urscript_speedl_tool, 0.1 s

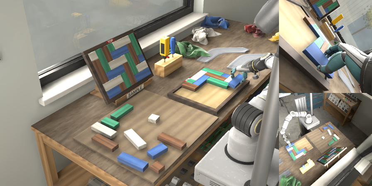R 495 906 1595, -10 96 25, -76 -24 61, 36, tips 13 15 104, 18 64 105, 3 64 105. Base. Camera 959, -2 52 85, 100 3 0

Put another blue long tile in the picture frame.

speedl(in_tool([-0.006, -0.005, 0.024, 0.00, 0.00, 0.00]), a=5)
rq_move(186)
set_thumb([-0.011, -0.011, 0.002])
set_index([0.000, 0.000, 0.000])
set_middle([0.000, 0.000, 0.000])
set_base([0.000, 0.000, 0.00])
